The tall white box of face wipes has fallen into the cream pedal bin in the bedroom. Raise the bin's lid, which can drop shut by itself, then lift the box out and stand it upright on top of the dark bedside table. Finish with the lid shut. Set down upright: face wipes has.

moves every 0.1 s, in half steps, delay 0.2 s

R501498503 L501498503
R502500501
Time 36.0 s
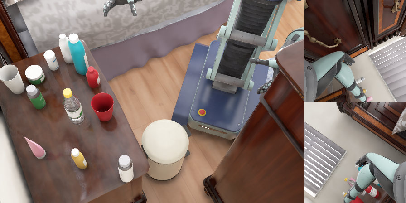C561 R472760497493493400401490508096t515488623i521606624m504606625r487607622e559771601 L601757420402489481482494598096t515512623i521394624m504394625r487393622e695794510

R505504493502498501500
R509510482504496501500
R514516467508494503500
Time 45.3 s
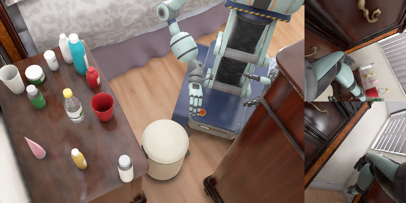C561 R558862435492566425493425435060t515509624i521584626m504584625r488585622e527816553 L600789423400493497499475597096t515512623i521394624m504394625r487393622e706822497

R501518503e502524488 L499520502e498520482
R499530502e502536490 L501530503e495534483
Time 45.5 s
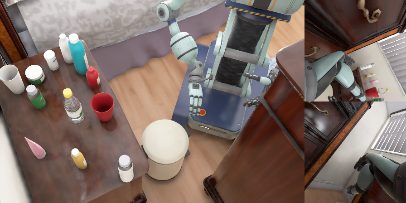C561 R559863434492566425493425435060t515509624i521584626m504584625r488585622e527816553 L600789423400493497499475597096t515512623i521394624m504394625r487393622e706822497

R499540502e502544488 L501540503e497540486
R499548502e505548487 L501548503e496544488
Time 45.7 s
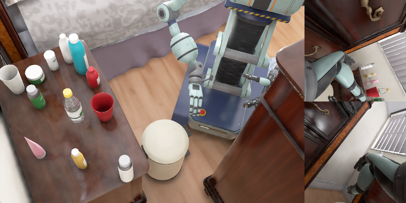C561 R559865435492566425493425435060t515509624i521584626m504584625r488585622e527820553 L600792423400493497499475597096t515512623i521394624m504394625r487393622e707825497

R501550503e505548487 L499550502e498544489
R499546502e505546487 L499544502e496542488
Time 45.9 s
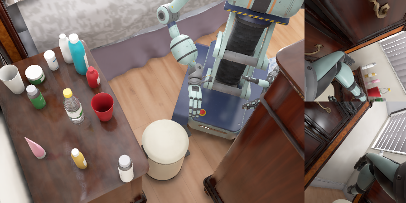C561 R558871435492566425493425435060t515509624i521584626m504584625r488585622e527824553 L600798423400493497499475597096t515512623i521394624m504394625r487393622e707830498

R499542502e504544489 L501542503e496542488
R500540500e504546489 L501542503e496542488
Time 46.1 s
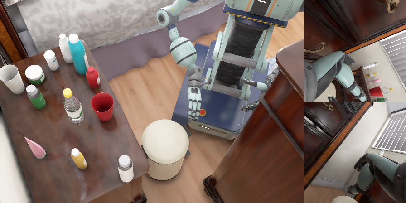C561 R559877435492566425493425435060t515509624i521584626m504584625r488585622e527829552 L600803423400493497499475597096t515512623i521394624m504394625r487393622e707834498

R502538501e502546490 L501540503e495542485
R499540502e502546490 L499540502e495542485
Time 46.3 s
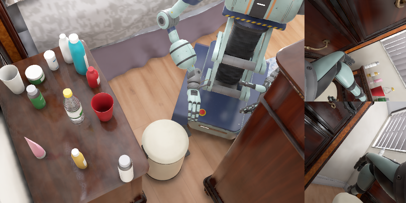C561 R558880435492566425493425435060t515509624i521584626m504584625r488585622e527833552 L600807423400493497499475597096t515512623i521394624m504394625r487393622e707839498

R499540502e502546490 L499540502e495544485
R499540502e503546491 L501540503e497542486
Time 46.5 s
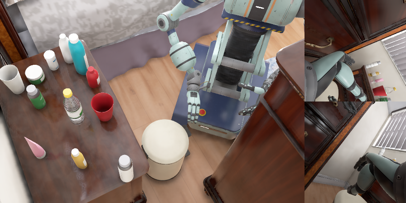C561 R558885435492566425493425435060t515509624i521584626m504584625r488585622e527838552 L600812423400493497499475597096t515512623i521394624m504394625r487393622e707843498

R501540503e503546491 L501540503e497542486
R501542503e503546491 L501542503e496542488
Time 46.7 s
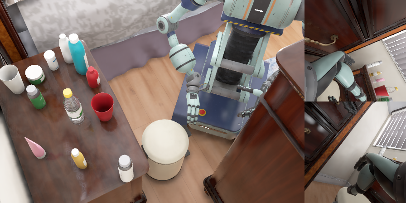C561 R558889435492566425493425435060t515509624i521584626m504584625r488585622e527842552 L600816423400493497499475597096t515512623i521394624m504394625r487393622e707847498

R502542501e504546489 L499542502e496542488
R500540500e502546490 L499540502e497544486
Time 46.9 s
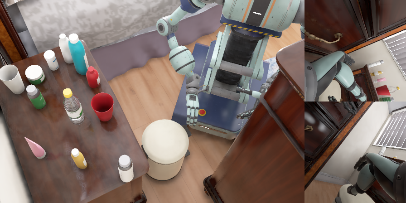C561 R558893435492566425493425435060t515509624i521584626m504584625r488585622e527846552 L600820423400493497499475597096t515512623i521394624m504394625r487393622e707852498

R500540500e502546490 L501540503e497544486
R499542502e503546492 L501542503e496544488
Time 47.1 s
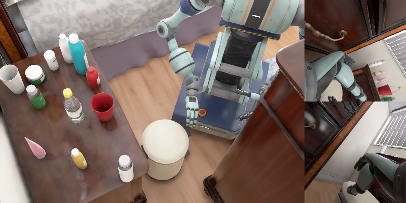C561 R559898435492566425493425435060t515509624i521584626m504584625r488585622e527851552 L600825423400493497499475597096t515512623i521394624m504394625r487393622e707856498

R501542503e503548491 L501544503e496544488
R501540503e503546492 L499542502e496544488
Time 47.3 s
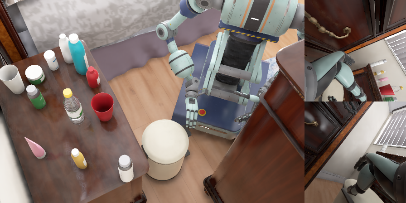C561 R558903435492566425493425435060t515509624i521584626m504584625r488585622e527855552 L600830424400493497499475597096t515512623i521394624m504394625r487393622e707861498

R500540500e503546492 L499540502e496542488
R499538502e503544492 L499538502e496544488
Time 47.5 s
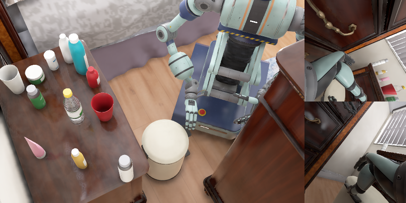C561 R559908435492566425493425435060t515509624i521584626m504584625r488585622e527860552 L600835423400493497499475597096t515512623i521394624m504394625r487393622e707865498

R499530502e500544494 L501530503e495544485
R499518502e498532495 L501518503e495534483
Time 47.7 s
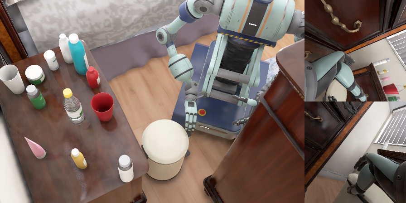C561 R558911435492566425493425435060t515509624i521584626m504584625r488585622e527864552 L600838423400493497499475597096t515512623i521394624m504394625r487393622e707870497

R500508500 Le497516486
hold
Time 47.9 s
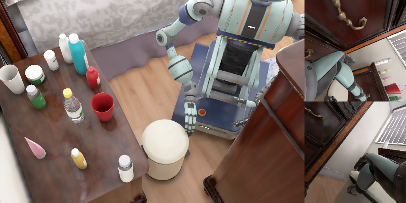C561 R558914435492566425493425435060t515509624i521584626m504584625r488585622e527868553 L600841424400493497499475597096t515512623i521394624m504394625r487393622e706874497

R502500501
hold
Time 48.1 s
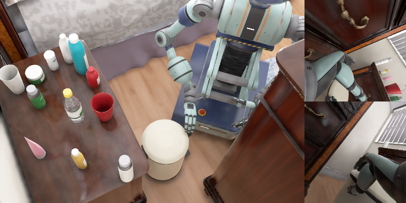C561 R558914435492566425493425435060t515509624i521584626m504584625r488585622e526868553 L600841424400493497499475597096t515512623i521394624m504394625r487393622e706874496

hold
R490496488
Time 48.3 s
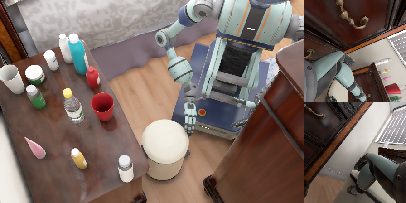C561 R558915435492566425493425435060t515509624i521584626m504584625r488585622e527868553 L600841424400493497499475597096t515512623i521394624m504394625r487393622e706874497

R482490474
R479478471
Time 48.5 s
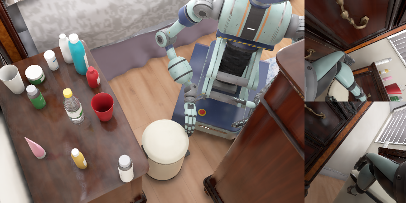C561 R558915434492566425493425435060t515509624i521584626m504584625r488585622e526868552 L600841424400493497499475597096t515512623i521394624m504394625r487393622e706874497

R482462479
R482436485500504500500
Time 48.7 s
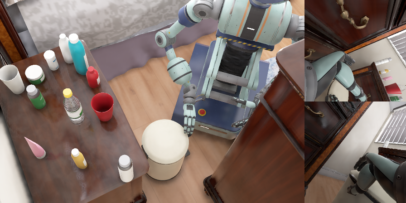C561 R556913430492566425493425435060t515509624i521584626m504584625r488585622e526868550 L600841424400493497499475597096t515512623i521394624m504394625r487393622e706874497

R481414489500506500500
R473400488502508501500t498503500e469482491
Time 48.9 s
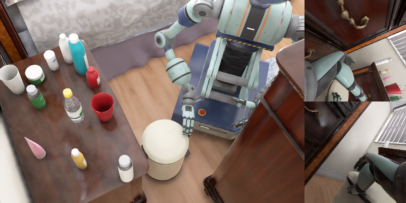C561 R554909429492566425493425435062t516507624i521584626m504584625r488584622e524867551 L600841424400493497499475597096t515512623i521394624m504394625r487393622e706874497

R465394485502510501500t497504500e456474480
R458396480502510501500t495505500
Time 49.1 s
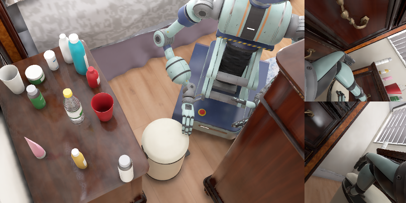C561 R552897428490567426490425434063t518506624i521584626m504584625r488584622e521865551 L600841424400493497499475597096t515512623i521394624m504394625r487393622e706874497

R451400476502508501500
R444402473502508501500t494505500
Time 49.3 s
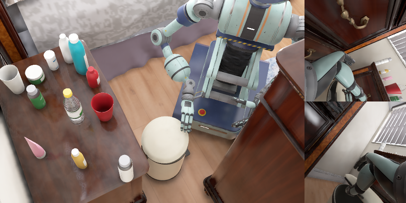C561 R549889427488567427488426434063t519506624i521584626m504584625r488584622e516862550 L600841424400493497499475597096t515512623i521394624m504394625r487393622e706874497

R440406473502508501500
R436414472502508501500e450454458
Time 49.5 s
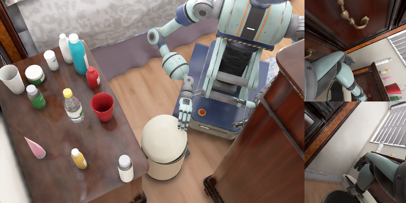C561 R542876423485568428485427433060t515509624i521584626m504584625r488584622e512859547 L600841424400493497499475597096t515512623i521394624m504394625r487393622e706874497

R431420468502508501500
R425426466502508501500
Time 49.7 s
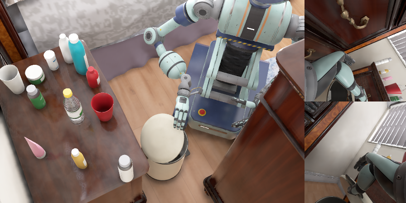C561 R536867420483569429483427433059t514510624i521584626m504584625r488584622e506854543 L600841424400493497499475597096t515512623i521394624m504394625r487393622e706874497

R420432464503508499500t499501500
R416442462503508499500
